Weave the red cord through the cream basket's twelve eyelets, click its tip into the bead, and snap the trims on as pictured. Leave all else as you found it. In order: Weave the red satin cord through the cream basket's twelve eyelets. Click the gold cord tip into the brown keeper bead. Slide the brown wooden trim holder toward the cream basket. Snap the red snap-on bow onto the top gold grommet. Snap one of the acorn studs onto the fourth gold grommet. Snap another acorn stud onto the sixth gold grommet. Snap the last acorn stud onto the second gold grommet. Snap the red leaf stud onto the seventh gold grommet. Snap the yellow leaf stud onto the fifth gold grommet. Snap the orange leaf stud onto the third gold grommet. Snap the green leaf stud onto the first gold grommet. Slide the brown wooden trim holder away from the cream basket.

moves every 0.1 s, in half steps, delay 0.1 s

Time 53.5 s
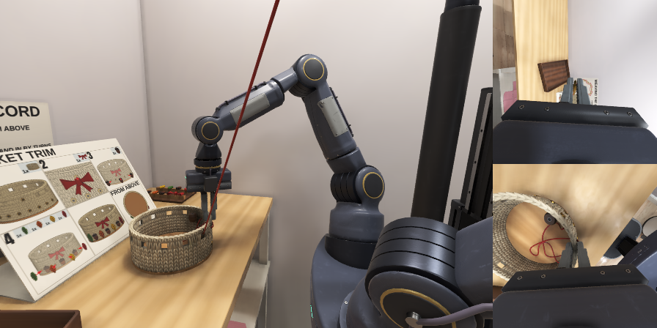C511 R476568402500600500595500531010e541474428 L515459281413545478451415520007e598498266

hold
hold
hold
hold
R500498503 L501500504
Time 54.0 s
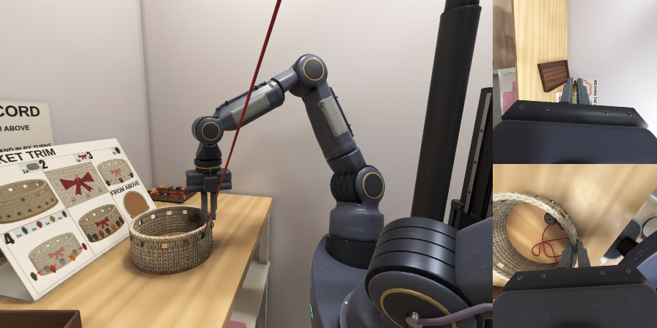C511 R476568402500600500595500531010e541474428 L515459281413545478451415520007e598498266

hold
L501498504
hold
R500498500
hold
R500498503 L500500503
R499498508500492500500 L489510509500498497500
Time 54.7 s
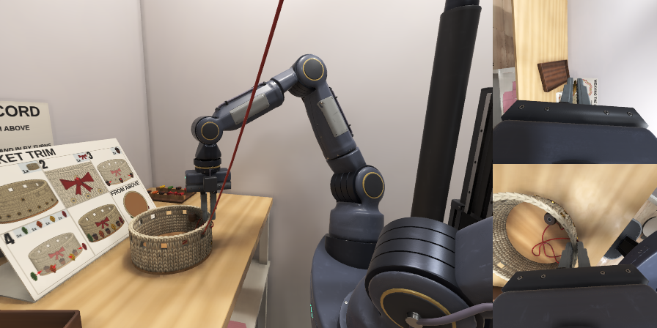C511 R476568402500600500595500531010e541474428 L515459282413545478451415520007e598498266

R496498517500480500500 L476522521498494491500
R491498523500468500500 L453544534498490486500
R487498532500458500500 L432562544500488479500
R480498535500446500500 L422576550503488476500
R473498539500436500500 L420584554503488476500
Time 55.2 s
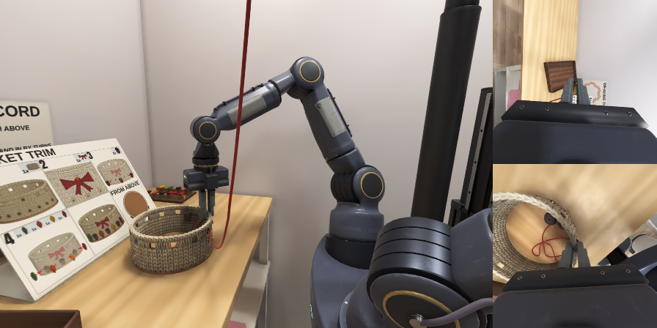C511 R473568409500600500580500560010e539476433 L501472291423557471438423515007e592489271

R467500536500434500500 L432592555506488476500e450456524
R465498533500436500500 L444596558509486479500e448460523
R465498524500444500500 L450598558510486481500
R470498517500452500500 L451602560512488480500
R475498511500462500500 L453606558513488478500
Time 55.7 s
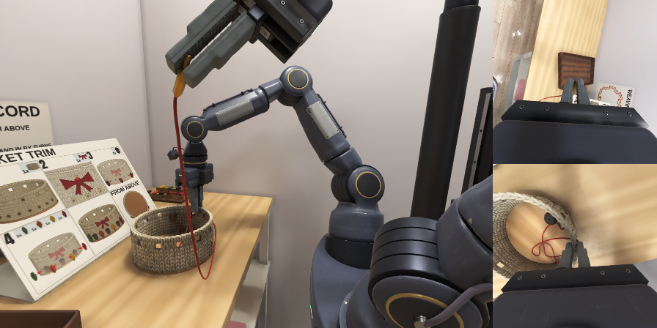C511 R464568417500600500538500593010e533481438 L484498306440573467423437501007e578478279

R484498506500474500514 L459606560514488480500
R493498504500486500500 L475606563516486481500
R500496503500496500511 L490608569520486483500
R503482500 L498608572521486485500
R504466499 L502606574524486485500
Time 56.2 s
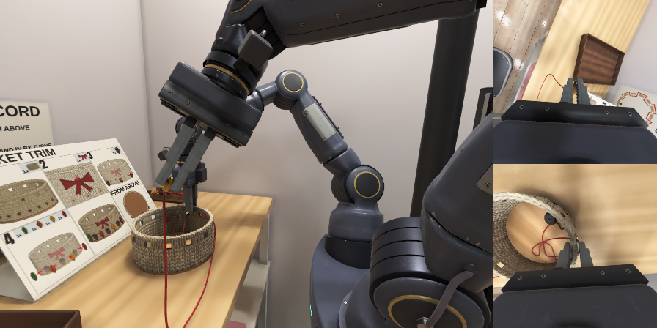C511 R461567418500600500526500597020e532482439 L478527323457586473414452482007e561471286

R503458500 L509600582525490484500
R503462500 L518588587528496484500
R512476492499510496500 L528574602530506483500
R524492488496522493500 L536558611533516483500
R540500476494540487500 L540550615535522483500
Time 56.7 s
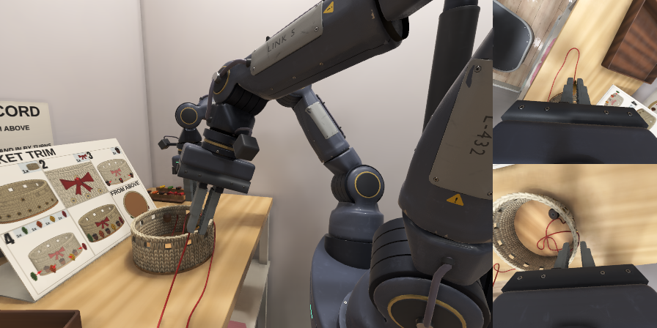C511 R463560416502600499533500594021e534480438 L483550348472596496408472472007e546469293

R554502468491556484500 L540546615535522483500
R567502459486570480500 L541548617535524483500
R575504455482580479500 L541548617535524483500
R579502451478584480500e551474504 L537542605534524484500
R578502453476582484500 L530534588531522487500
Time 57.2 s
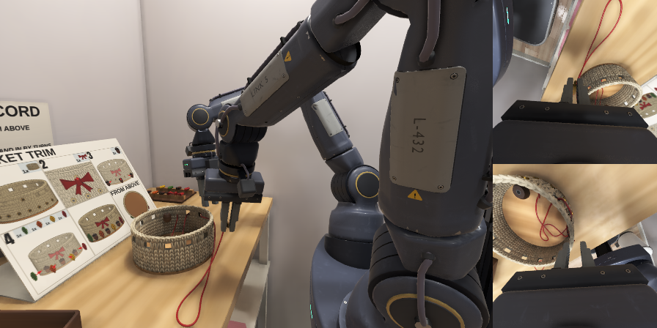C511 R480561406513597480583500556021e543475439 L492563378490595529401494486007e533470301

R572502455475576489500 L522526563525518492500
R560502462478564492500 L513514537517514496500
R546500471483548496500 L506504516
R531500481490532498500 L501500504504504499500
R516500491494516500500
